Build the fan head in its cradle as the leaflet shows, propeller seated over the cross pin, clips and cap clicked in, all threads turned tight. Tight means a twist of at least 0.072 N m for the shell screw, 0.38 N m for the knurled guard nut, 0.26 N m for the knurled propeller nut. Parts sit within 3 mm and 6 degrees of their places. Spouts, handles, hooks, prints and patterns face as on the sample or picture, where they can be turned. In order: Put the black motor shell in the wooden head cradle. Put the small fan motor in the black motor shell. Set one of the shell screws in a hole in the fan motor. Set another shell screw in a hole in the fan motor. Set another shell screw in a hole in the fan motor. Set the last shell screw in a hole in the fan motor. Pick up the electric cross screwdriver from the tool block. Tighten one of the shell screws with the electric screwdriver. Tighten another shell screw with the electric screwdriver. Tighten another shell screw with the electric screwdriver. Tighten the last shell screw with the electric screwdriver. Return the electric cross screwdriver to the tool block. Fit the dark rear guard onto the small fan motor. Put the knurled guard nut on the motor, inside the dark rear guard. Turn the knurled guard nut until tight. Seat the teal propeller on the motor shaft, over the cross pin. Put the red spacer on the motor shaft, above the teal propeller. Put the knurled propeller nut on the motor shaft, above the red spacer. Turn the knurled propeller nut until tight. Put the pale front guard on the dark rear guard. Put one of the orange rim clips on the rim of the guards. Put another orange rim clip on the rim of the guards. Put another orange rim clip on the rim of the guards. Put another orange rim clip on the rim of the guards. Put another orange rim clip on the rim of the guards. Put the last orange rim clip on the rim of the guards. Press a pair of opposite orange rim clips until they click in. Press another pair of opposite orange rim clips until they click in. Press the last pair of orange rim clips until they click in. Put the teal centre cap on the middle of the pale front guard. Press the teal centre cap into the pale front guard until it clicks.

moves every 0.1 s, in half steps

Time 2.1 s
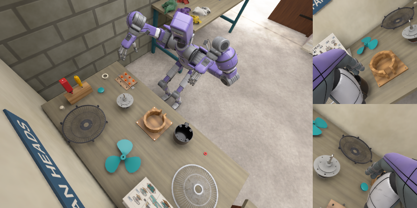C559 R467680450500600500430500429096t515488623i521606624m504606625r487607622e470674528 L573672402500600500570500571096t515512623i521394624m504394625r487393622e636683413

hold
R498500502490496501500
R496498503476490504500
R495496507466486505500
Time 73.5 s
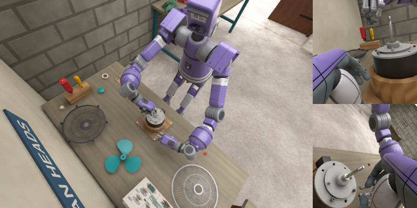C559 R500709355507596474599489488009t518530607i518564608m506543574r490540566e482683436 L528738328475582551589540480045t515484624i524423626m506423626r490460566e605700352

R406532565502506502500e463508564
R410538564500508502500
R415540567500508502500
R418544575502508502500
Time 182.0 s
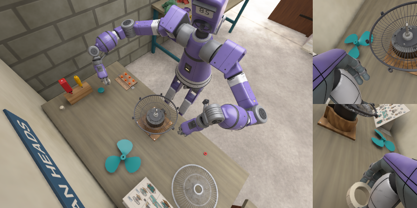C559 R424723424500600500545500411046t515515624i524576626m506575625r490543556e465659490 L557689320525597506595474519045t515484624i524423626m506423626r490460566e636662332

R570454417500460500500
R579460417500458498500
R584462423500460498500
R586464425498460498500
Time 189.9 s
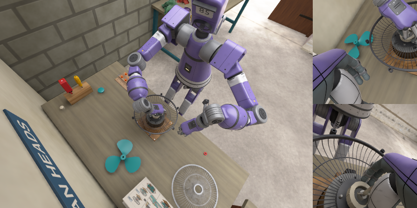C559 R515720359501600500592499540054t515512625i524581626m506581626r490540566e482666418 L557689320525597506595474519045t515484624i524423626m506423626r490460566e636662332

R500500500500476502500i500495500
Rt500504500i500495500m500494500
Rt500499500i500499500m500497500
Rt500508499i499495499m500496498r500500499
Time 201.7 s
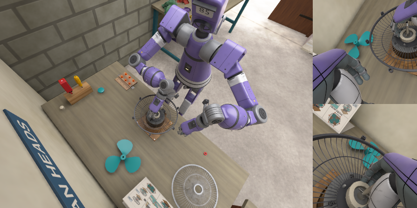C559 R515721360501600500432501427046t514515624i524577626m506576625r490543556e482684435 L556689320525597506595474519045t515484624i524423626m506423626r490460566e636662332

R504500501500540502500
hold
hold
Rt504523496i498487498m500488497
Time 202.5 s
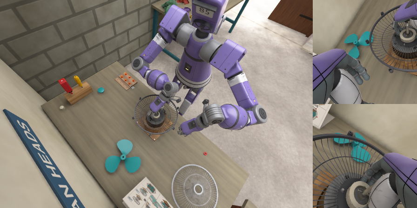C559 R515721360500600500420500440049t514514624i524578626m506577626r490543556e486686432 L556689320525597506595474519045t515484624i524423626m506423626r490460566e636662332

R500500498500416500500t500498500i500501500m500501500e439464550
R500500500500396500500t500496500i500503500m500503500
R500500500500390500500t500497500i500504500m500505500r500498504
R502500500500392498500t501499500m501505500r500499505e444440545
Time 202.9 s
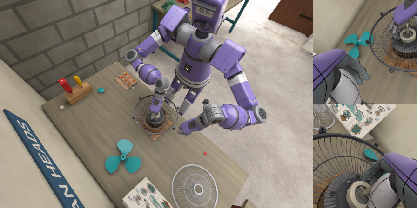C559 R515721360499600500466500406054t514511624i524581626m506580626r490543556e474678443 L556689320525597506595474519045t515484624i524423626m506423626r490460566e636662332

R498500498500392498500i500501500m501502500r500499505
R498498498500398498500r500499505
R497498496500404498500m500499500r500499505e476434485
R497498496500410500500r500499504
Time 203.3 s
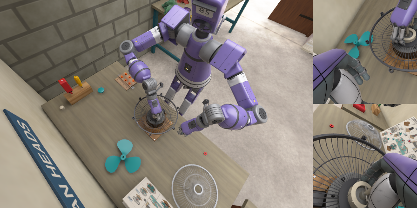C559 R515721360500600500545500411057t515511624i524583626m507583626r490541564e466665444 L557689320525597506595474519045t515484624i524423626m506423626r490460566e636662332

R497498496500410500500
R500500498500406498500
R502500498502400498500
R504500497500394500500
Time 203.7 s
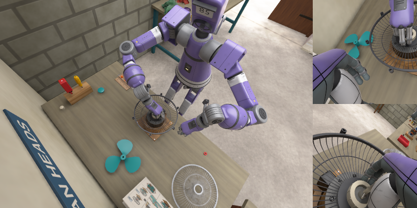C559 R515721359500600500590500457057t515511624i524583626m507582625r490540566e469662435 L557689320525597506595474519045t515484624i524423626m506423626r490460566e636662332

R504498499500392500500
R502500500500390500500
R502500500500390500500e567482407
R502500500500402502500t500504500i500496500m500496500e563472418
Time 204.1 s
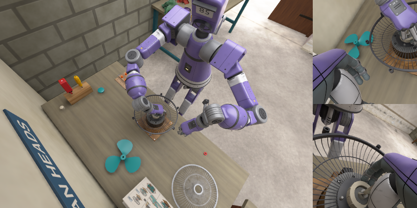C559 R515721359501600499597499523057t515511624i524583626m507582625r490540566e480661418 L557689320525597506595474519045t515484624i524423626m506423626r490460566e636662332

R502498500500444502500t500505500i500495500m500495500
R500500502t500505500m500495500
R498500502500498502500t500499500i500495500m500495500
Rt500501500i500499500m500499500
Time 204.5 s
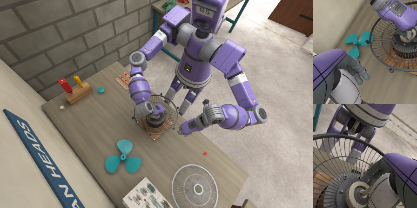C559 R516721359501600500584500554050t515514625i524579626m506578626r490540566e485659412 L557689320525597506595474519045t515484624i524423626m506423626r490460566e636662332

R498502500500498502500t501511499i499494499m500495498r500500499
R498502500500510500500t502522496i499491498m500491497r500500497
R498502500500550500500t502526495i499488498m500488497
R496500501500588500500t502524495r500500497e441508567
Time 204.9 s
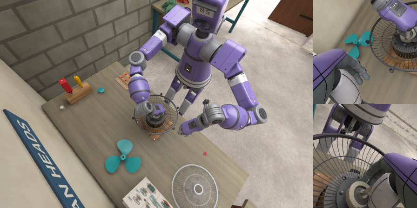C559 R516721359500600500590500543046t515516624i524578625m507577625r490540564e482659415 L557689320525597506595475519045t515484624i524423626m506423626r490460566e636662332

R496500501500606500500t503525495i499486498m499487497r500500497
R498500500500610500500
R498500502500610498500r500500497e446496587
R496500503500608498500
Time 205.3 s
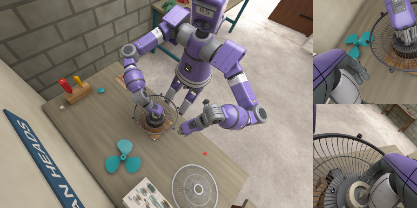C559 R515721359499600500595501470046t514516624i524577625m506576625r490540560e470660432 L557689320525597506595475519045t515484624i524423626m506423626r490460566e636662332

R496502503500598500500i498487498r500501497
R498502502500590500500e479492546
R501502504498584500500
R501502504498582500500t505525495r500501498
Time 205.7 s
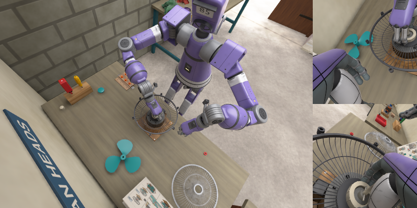C559 R515721359500600501563501422046t514516624i524578625m506576625r490541558e465658442 L557689320525597506595475519045t515484624i524423626m506423626r490460566e636662332

R501502504500586500500
R502502502500596500500
R502502502500606500500
R502500502498610500500
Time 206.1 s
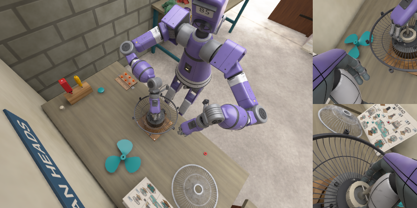C559 R515721360500600501495501400046t515516624i524578625m506576625r490542556e468668443 L556689320525597506595474519045t515484624i524423626m506423626r490460566e636662332

R502500502498610500500
R504500501500610500500e565556436
R504500501500602502500
R504500501500568502500
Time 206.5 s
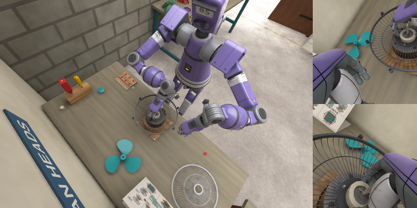C559 R515721360501600500429501430046t515516624i524578625m506576625r490542556e480679432 L556689320525597506595474519045t515484624i524423626m506423626r490460566e636662332

R504500499500528502500
hold
hold
R502500500500500500500t502519497i499489499m500490498r500501500
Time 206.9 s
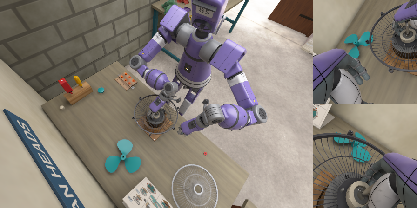C559 R515721360500600500420500439046t515516624i524578625m506576625r490542556e483681430 L556689320525597506595474519045t515484624i524423626m506423626r490460566e636662332

Rt501506499i500496499m500497499
Rt500499500i500501500m500501500r500499500
R502500500500492500500t500499500i500501500m500501500r500499500
R502500498500456500500t500498500i500502500m500501500e469478523
R500500498500418500500t500498500i500502500m500502500
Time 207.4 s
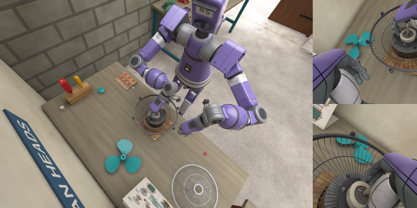C559 R515721360500600500427500431050t515514624i524580626m506579625r490542556e481680432 L557689320525597506595475519045t515484624i524423626m506423626r490460566e636662332

R498500500500394500500t500496500i500504500m500504500
R500500500500390500500i500502500e440442559
R500500500500388500500r500499502
R498500500500390498500i500499500r500499505
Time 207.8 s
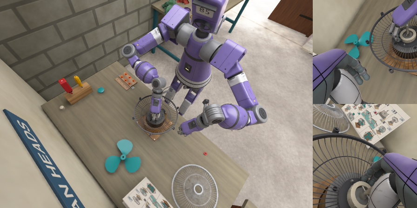C559 R515721360499600501495500400057t515511624i524583626m506582625r490542556e469668443 L557689320525597506595475519045t515484624i524423626m506423626r490460566e636662332

R498500500502400498500t501500500m501500500r500500507e468430505
R497498496500412498500r500499506
R497498496500418498500t500501500r500499505
R497500496500420498500
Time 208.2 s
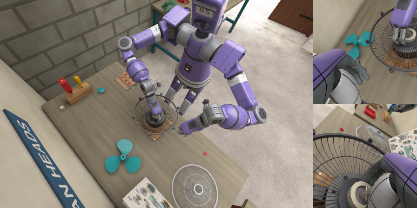C559 R515722360499600500550501414057t515510624i524583626m506582625r490541563e465657441 L557689320525597506595474519045t515484624i524423626m506423626r490460566e636662332

R498500498500418500500
R500500498500412500500
R502500500500398500500
R504500499500392498500e547510420
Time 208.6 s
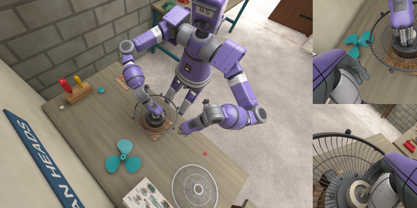C559 R515721359499600500590500457056t515511624i524582626m507582625r490540565e469658433 L556689320525597506595474519045t515484624i524423626m506423626r490460566e636662332

R506500499502386500500
R504498499500386500500
R504500501500386502500m500499500r500500501
R500500502500416502500t500505500i500495500m500495500e557486433
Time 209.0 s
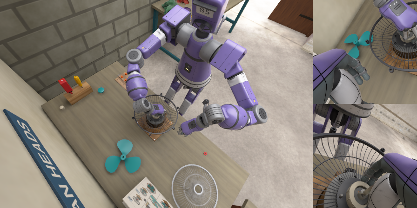C559 R516721359501600499590499543056t515511624i524582626m507582625r490540566e482658415 L557689320525597506595474519045t515484624i524423626m506423626r490460566e636662332

R500498500
R498498500500490502500t500505500i500495500m500495500
Rt500499500i500499500m500495500
R500502500t500501500i500499500m500499500
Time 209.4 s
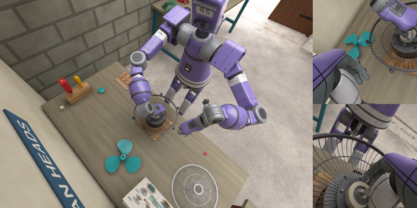C559 R516721359501600500581500558049t515514625i524578626m506577626r490540566e485657411 L556689320525597506595474519045t515484624i524423626m506423626r490460566e636662332

Rt501511499i500494499m500496499r500500498
R498502500500526502500t501521496i499490498m500492497r500500497
R496502501500568500500t502526495i499488498m499489497
R496502501500598500500r500500497e435510576
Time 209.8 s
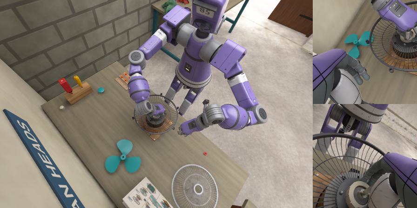C559 R516721359500600500592500540046t514516624i524577625m506576625r490540564e481658415 L557689320525597506595475519045t515484624i524423626m506423626r490460566e636662332

R496500501500610500500t503525495i499486498m499487497r500500497
R498502502500612500500m500487497e439498590
R498502502500610498500r500500497
R496502503500602498500
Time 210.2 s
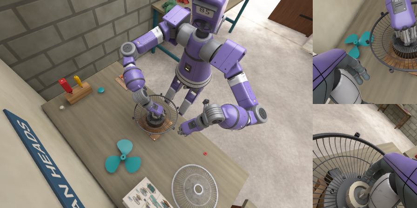C559 R515721359499600500594501465045t514516624i524577625m506576625r490540560e469657432 L557689320525597506595475519045t515484624i524423626m506423626r490460566e636662332

R498502502500592498500i498487498r500501497e467472551
R499502504500584500500e479480537
R501502504500580500500
R501502504500578500500r500501498
